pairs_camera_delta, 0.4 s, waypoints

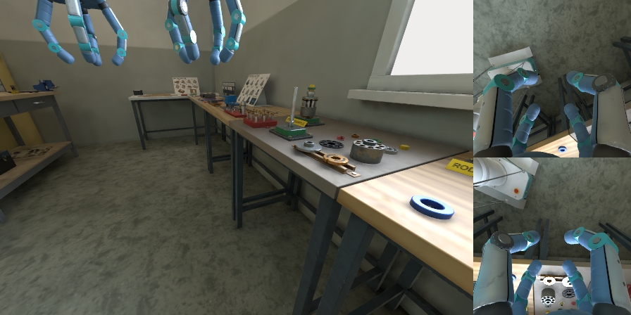R -46 -151 247, 0 91 41, 34 -38 86, 46, tips 0 -30 123, 29 0 123, 0 29 123, -29 0 123. L -251 -176 299, 0 92 40, -49 -35 80, 53, tips 0 33 123, 33 0 123, 0 -33 123, -33 0 123. Base. Camera 211, 0 -91 -41

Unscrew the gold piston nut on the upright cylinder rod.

R: position x=-2 y=+1 z=-1 rotation rx=+0.0 ry=+0.5 rz=-0.2 grip=+1 thumb thumb_x=+0 thumb_y=+0 thumb_z=+0 index index_x=+0 index_y=+0 index_z=+0 middle middle_x=+0 middle_y=+0 middle_z=+0 ring ring_x=+0 ring_y=+0 ring_z=+0 | L: position x=-2 y=+0 z=+0 rotation rx=+0.0 ry=+0.0 rz=-0.2 grip=+1 index index_x=+0 index_y=+0 index_z=+0 middle middle_x=+0 middle_y=+0 middle_z=+0 ring ring_x=+0 ring_y=+0 ring_z=+0 | base forward=-5 left=+9 turn_left=-10.1
